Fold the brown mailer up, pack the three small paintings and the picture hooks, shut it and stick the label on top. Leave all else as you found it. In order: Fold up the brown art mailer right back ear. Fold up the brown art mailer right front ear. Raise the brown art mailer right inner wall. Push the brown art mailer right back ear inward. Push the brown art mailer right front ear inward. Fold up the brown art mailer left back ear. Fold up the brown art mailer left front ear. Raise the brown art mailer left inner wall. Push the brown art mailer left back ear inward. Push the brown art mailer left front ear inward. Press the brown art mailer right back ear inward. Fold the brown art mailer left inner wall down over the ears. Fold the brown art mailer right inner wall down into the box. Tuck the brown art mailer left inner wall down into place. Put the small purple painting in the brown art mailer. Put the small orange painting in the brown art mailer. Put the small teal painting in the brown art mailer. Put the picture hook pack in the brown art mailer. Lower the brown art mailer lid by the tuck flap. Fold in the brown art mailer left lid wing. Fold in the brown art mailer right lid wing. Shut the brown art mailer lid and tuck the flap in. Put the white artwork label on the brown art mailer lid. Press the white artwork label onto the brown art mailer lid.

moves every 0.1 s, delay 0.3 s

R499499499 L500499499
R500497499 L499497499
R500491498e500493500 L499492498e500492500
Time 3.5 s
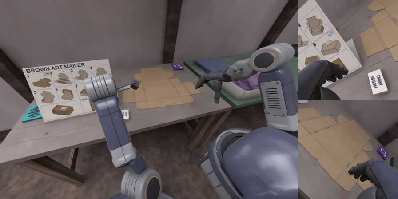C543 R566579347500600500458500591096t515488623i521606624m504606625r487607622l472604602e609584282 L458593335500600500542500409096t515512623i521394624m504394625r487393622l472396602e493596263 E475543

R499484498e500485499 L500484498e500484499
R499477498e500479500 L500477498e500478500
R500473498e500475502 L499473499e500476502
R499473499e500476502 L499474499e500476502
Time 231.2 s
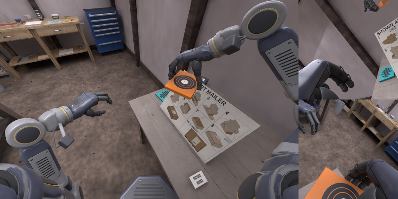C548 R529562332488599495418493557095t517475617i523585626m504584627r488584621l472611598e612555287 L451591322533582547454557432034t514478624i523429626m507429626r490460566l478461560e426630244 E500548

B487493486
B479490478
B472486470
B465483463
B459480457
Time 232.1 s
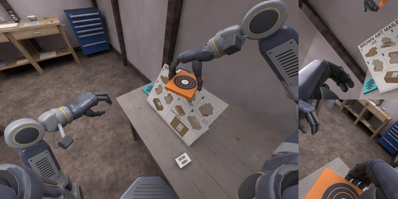C548 R529562332489599495418494557095t517475617i523585626m504584627r488584621l472611598e612555286 L451591322533582547454557432034t514478624i523429626m507429626r490460566l478461560e426630244 E500548

B439472436
B437472434
B436471433
B436471434
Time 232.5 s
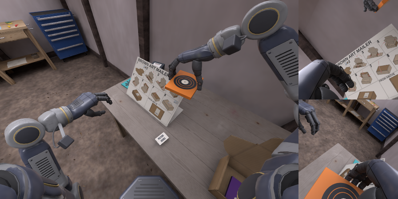C548 R529562332488599495418493557095t517475617i523585626m504584627r488584621l472611598e612555286 L451590322533582547454557432034t514478624i523429626m507429626r490460566l478461560e426630244 E500548

B437472435
B439473437
B443474440
B447475444
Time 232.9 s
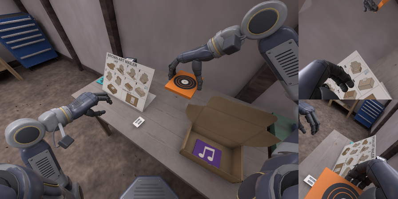C548 R529562332488599495418493557095t517475617i523585626m504584627r488584621l472611598e612555287 L451590322533582547454557432034t514478624i523429626m507429626r490460566l478461560e426630244 E500548

R498500500500499499500 B451477449
B456479454
B462482460
B468484466
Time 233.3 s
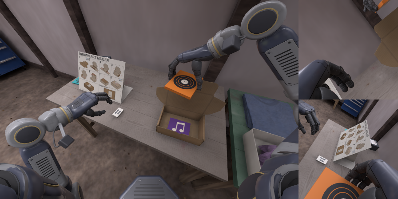C548 R529562333488599495418493557095t517475617i523585626m504584627r488584621l472611598e611555288 L451590322533582547454557432034t514478624i523429626m507429626r490460566l478461560e426630245 E500548

B475487474
B482491481
B490495489
hold
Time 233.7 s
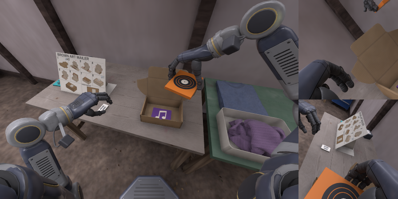C548 R529562333489599495418494557095t517475617i523585626m504584627r488584621l472611598e611555288 L451590323533582547454557432034t514478624i523429626m507429626r490460566l478461560e425630245 E500548

hold
hold
hold
hold
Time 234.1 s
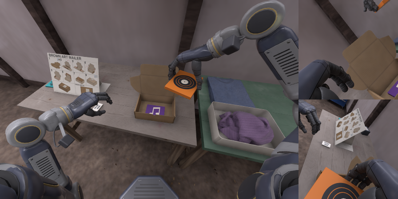C548 R529562333489599495418494557095t517475617i523585626m504584627r488584621l472611598e611555288 L451590323533582547454557432034t514478624i523429626m507429626r490460566l478461560e426630245 E500548

hold
hold
hold
R497506502500503500500
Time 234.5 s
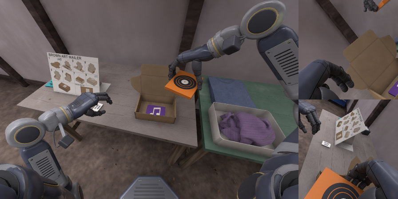C548 R529562332489599495418494557095t517475617i523585626m504584627r488584621l472611598e612555287 L451591322533582547454557432034t514478624i523429626m507429626r490460566l478461560e426630244 E500548

R495514505500508500500
R493524510500514500500
R490533515500518500500
R488539517500521500500e499504503
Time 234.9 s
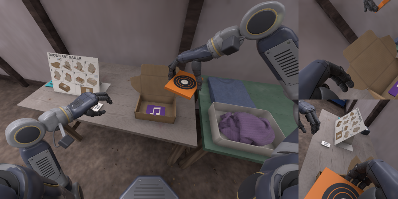C548 R529563333489599495419494558095t517475617i523585626m504584627r488584621l472611598e612555287 L451591322533582547454557432034t514478624i523429626m507429626r490460566l478461560e426630244 E500548

R487541518501523500500e497501506
R487542519501523500500e492503510 Le499499501
R487542519501523500500e487506515 Le499500499
R487542518501523500500e482507519
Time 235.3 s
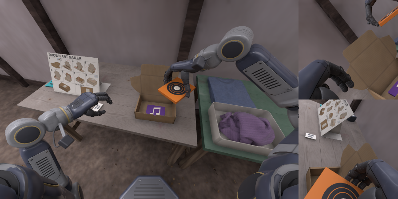C548 R524577339488599497436494577095t517475617i523585626m504584627r487584621l472611598e612558287 L451591322533582547454557432034t514478624i523429626m507429626r490460566l478461560e426630244 E500548

R486542518501523500500
R487542519500523500500
R487542519500523500500
R487541519501523499500e468518523
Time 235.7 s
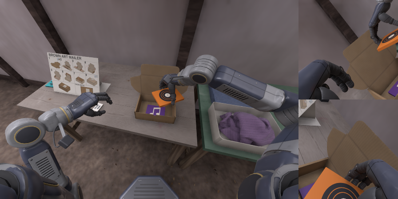C548 R519596348488599502466494594095t517475617i523585626m504584627r487584621l472611598e607560293 L451591322533582547454557432034t514478624i523429626m507429626r490460566l478461560e426630244 E500548

R488537517501521499500e468517520
R491528512501516500500e474514514
R495518507500510500500
R498508503500505500500
